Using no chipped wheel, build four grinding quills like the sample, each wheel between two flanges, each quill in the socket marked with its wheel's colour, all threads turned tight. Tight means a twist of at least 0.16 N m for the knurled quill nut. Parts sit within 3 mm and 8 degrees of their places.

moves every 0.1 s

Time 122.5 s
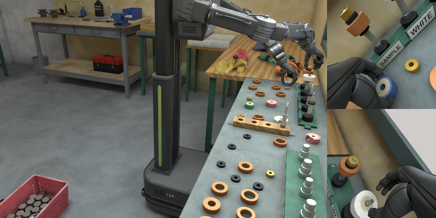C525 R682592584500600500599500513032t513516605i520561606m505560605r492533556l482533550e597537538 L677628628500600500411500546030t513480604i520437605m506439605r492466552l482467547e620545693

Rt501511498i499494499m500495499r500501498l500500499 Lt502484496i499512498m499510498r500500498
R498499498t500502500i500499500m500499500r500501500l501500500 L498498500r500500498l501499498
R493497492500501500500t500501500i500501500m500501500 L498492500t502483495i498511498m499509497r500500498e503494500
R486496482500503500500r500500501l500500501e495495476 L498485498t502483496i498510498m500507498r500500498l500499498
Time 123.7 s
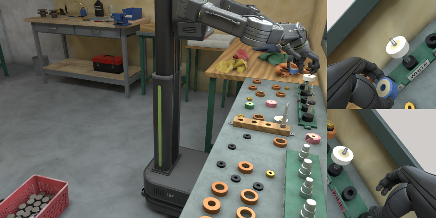C525 R660587551500600500600500495028t513519605i520560605m505560605r492534556l482533550e581534504 L673601607500600500410500543030t513481604i520438605m505440605r491465547l482465543e626539689

R455498438500510501500 L485467438500497500500m500510497e523499452
R454499438500510501500 L485472436500497500500t502476492
R454502439500510501500 L485477436500497500500
R454504439500510501500 L485482439500497500500t502477493
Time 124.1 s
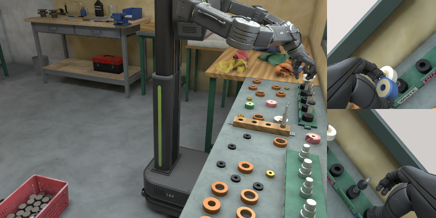C525 R646587531500600500599500484028t513519605i520560605m505560605r492534556l482533550e566533490 L669592587500600500408500540030t513481604i520438605m505440605r491464547l482464542e633539674

R455506440500510500500 L487487449
R455507440500510500500e445494475 L489491461t502479494m500510497e508496461
R456508440500510500500e445492479 L493494477e505495475
R456509441500510501500 Lt502483496i499510498m500507498e503495487
